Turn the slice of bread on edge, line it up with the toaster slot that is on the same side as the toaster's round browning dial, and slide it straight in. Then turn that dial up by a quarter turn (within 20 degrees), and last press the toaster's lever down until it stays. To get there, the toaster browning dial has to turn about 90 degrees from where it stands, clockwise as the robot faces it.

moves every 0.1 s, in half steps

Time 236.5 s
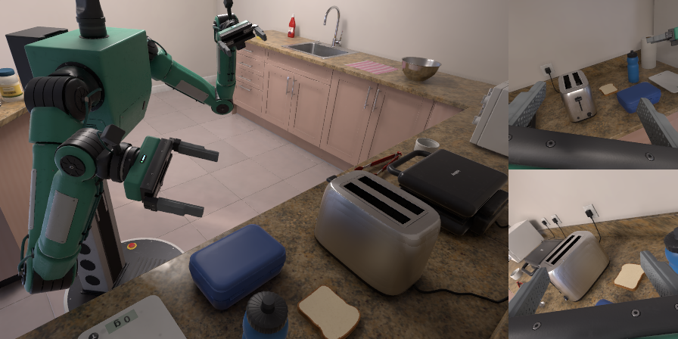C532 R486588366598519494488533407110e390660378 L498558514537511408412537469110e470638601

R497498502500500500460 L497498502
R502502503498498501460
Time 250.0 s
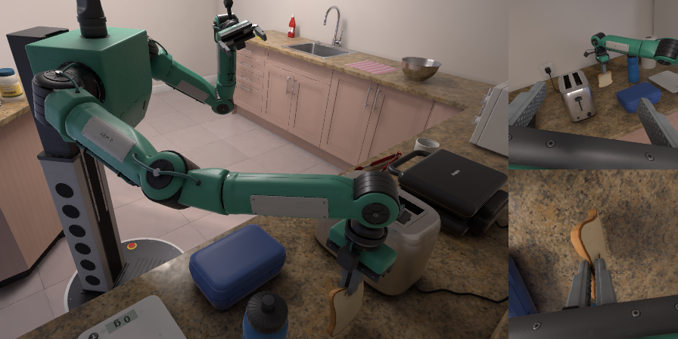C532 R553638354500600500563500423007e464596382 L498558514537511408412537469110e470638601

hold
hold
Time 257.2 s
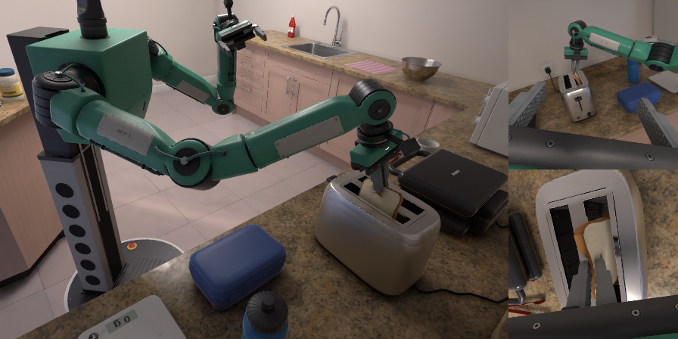C532 R578610400534594504423530444007e473596396 L498559515537511408412537469110e470638601

R494506499
hold
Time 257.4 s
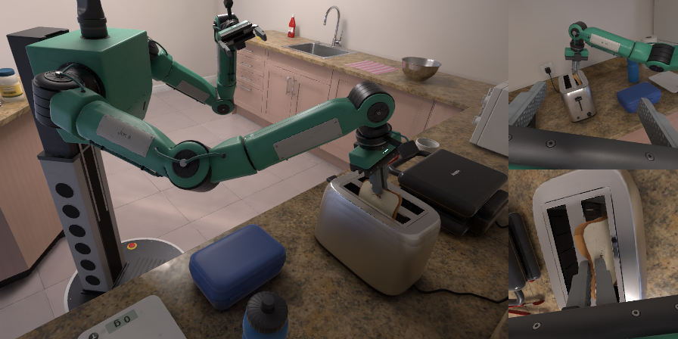C532 R577611400534594504423530444007e473597396 L498558515537511408412537469110e470638601

hold
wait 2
R496498501500500500523 L503508495500500503500
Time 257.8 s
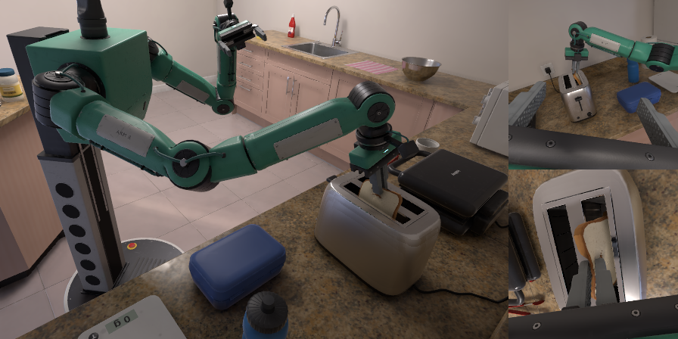C532 R577611400534594504423530444007e473597396 L498559515537511408412537469110e470638601

R496496501 L510518487499500508460
R497488500 L520536474500498516460
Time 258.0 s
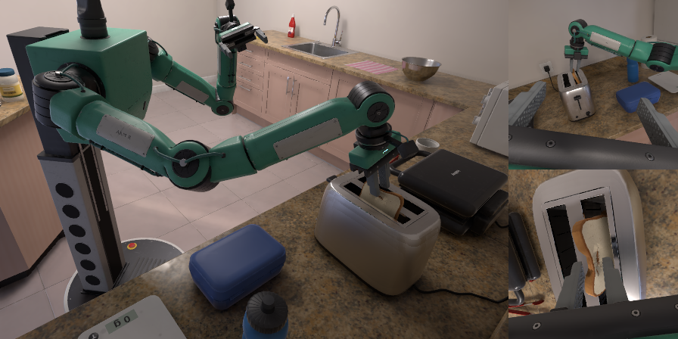C532 R577611400534594504423530444030e473597396 L499560513537512408411534469102e470639600

R496474501 L532552463500498523460
R490458500497498500500 L543566454499498528460
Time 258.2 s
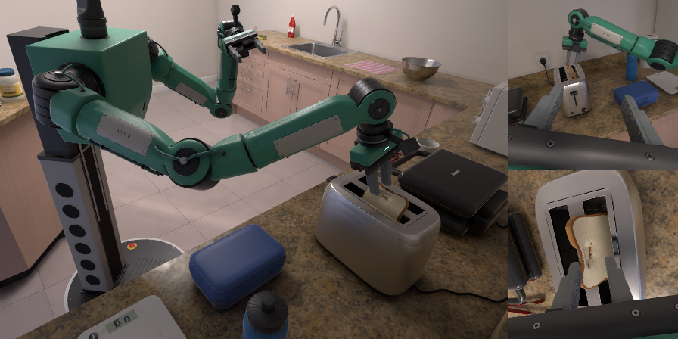C532 R577608400534594504423530444030e473595396 L503566509536515408409527468062e469642598

R480446500494496499530 L546574449502496532476
R460444501490492500500 L546578446500496533500
